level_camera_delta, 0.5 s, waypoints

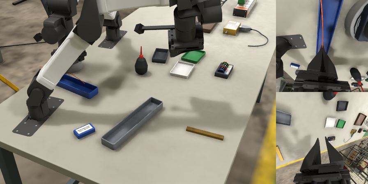R 103 476 923, 15 84 52, 0 -53 85, 20. L -267 587 1000, 4 99 -10, 62 5 78, 0. Camera 648, 0 56 83, 100 1 0

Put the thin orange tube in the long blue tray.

R500500500500500500500 L506537503502500499500
